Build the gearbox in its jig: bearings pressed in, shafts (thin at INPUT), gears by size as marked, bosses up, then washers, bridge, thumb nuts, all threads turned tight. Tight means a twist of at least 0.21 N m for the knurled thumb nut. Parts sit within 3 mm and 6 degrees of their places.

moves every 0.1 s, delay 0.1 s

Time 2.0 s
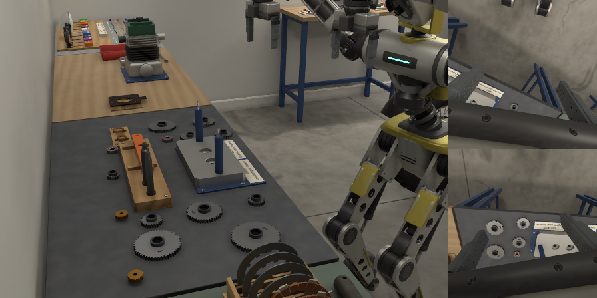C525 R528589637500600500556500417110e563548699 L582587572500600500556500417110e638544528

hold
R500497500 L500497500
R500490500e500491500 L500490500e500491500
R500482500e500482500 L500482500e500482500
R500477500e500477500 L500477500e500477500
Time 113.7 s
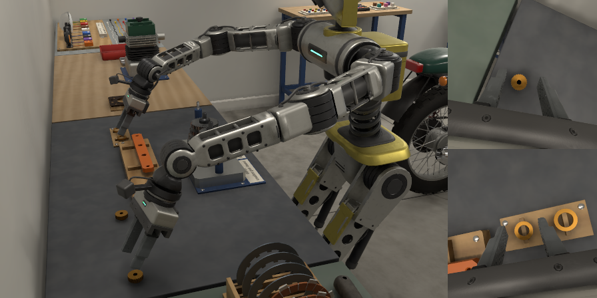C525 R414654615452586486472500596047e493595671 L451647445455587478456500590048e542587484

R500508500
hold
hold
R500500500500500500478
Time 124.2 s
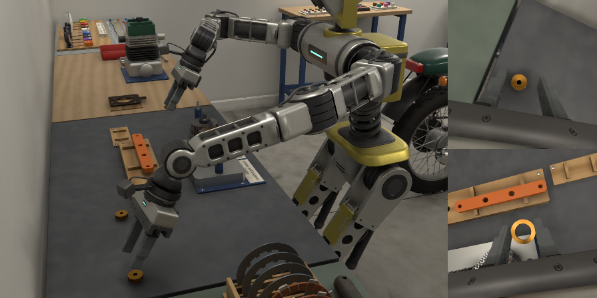C525 R461622589452586486472500596035e492579669 L451647445455587478456500590048e542587484

R543490473
R543496477
R537500484
R528504491
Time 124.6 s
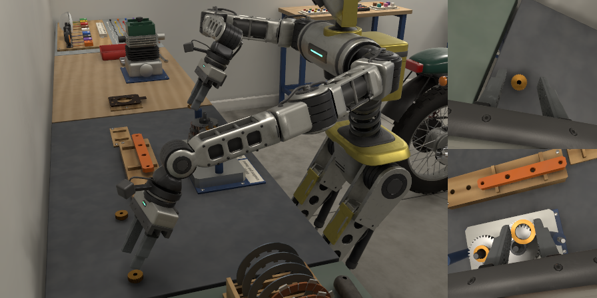C525 R479619579451586486472500596035e490576658 L451648445455587478456500590048e542587484

R515504496
hold
hold
hold
R499507500
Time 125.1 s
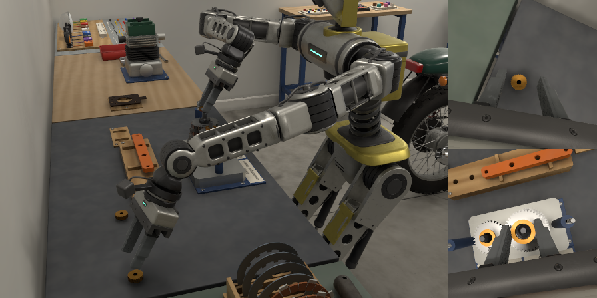C525 R482620578452586486472500596035e489576656 L451647445455587478456500590048e542587484

R499513499
R500514499
R500512499
R500509500
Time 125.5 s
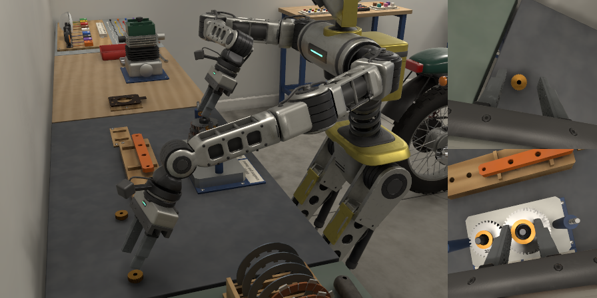C525 R482625578452586486472500596035e489579655 L451647445455587478456500590048e542587484

R500507500
R500504500
R500503500500500500511
hold
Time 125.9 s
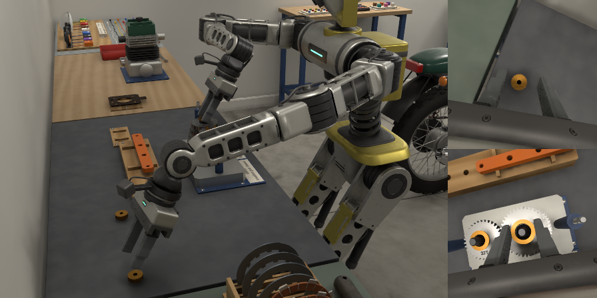C525 R482628578452586486472500596036e489580655 L451647445455587478456500590048e542587484

hold
hold
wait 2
R494490499500497500500
R488481498500494500500
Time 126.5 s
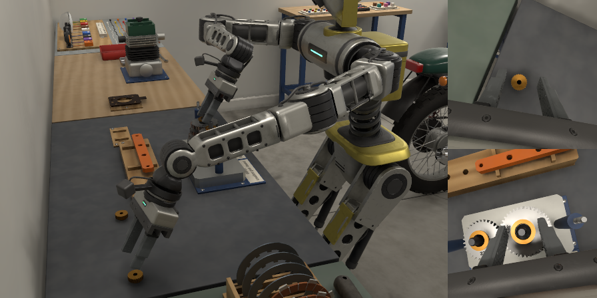C525 R481627578452586485470500596046e489580656 L451648445455587478456500590048e542587484

R482482496500488500500
R480490495500482500500e503494516
R483496495500479500500e503498518
R487499496500479500506
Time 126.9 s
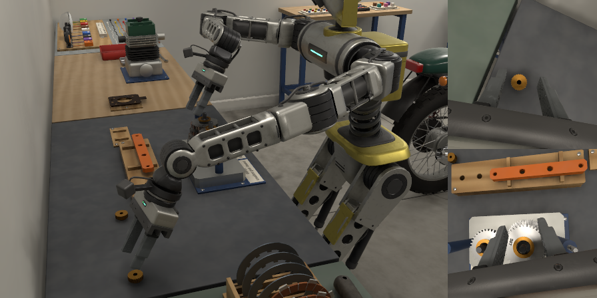C525 R474621576457587475449500586046e490577662 L451648446455587478456500590048e542587484

R484503496500477500500
R477507495499473500500
R473510495500470500500
R472512495500469500500
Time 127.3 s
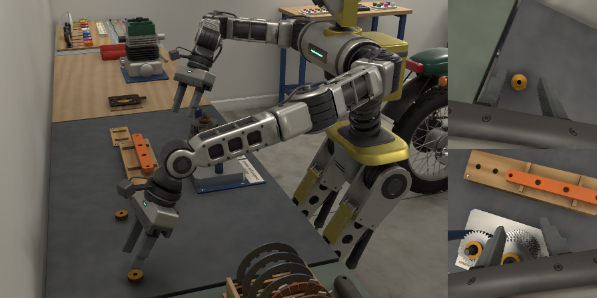C525 R465624574470587460421501561052e491582667 L451647445455587478456500590048e542587484

R472513494500468501500
R472514495500467501500
R473515496500467501500
R474515497500467500500
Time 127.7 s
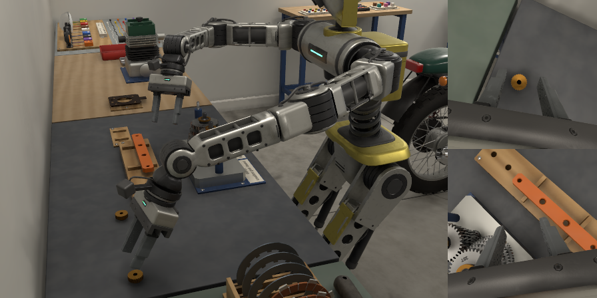C525 R453630572491587451402501519052e490588664 L451647445455587478456500590048e542587484

R474515497500468501500
R474514497500470501500
R475514498500478501500
R478512499500486501500
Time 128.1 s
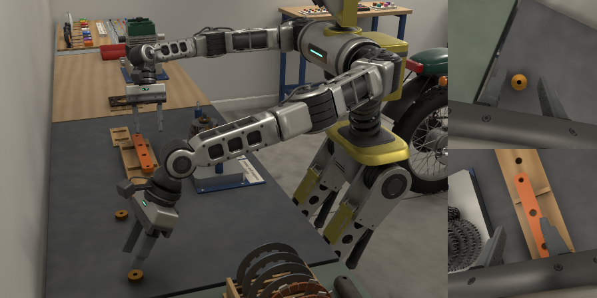C525 R443636571512586451402501478052e489591647 L451647445455587478456500590048e542587484

R486507500500493501500
R494502500
hold
hold
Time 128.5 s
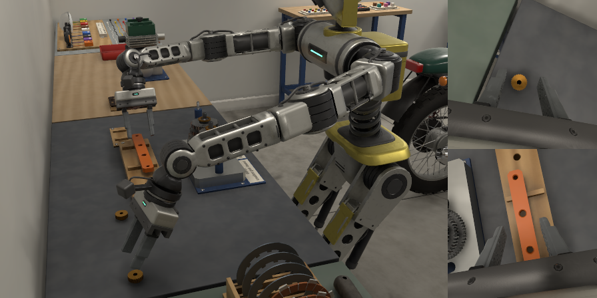C525 R439638571515586452404500472052e489591640 L451647445455586478456500590048e542587484

R499508501
R499516501
R500523500
R500524500
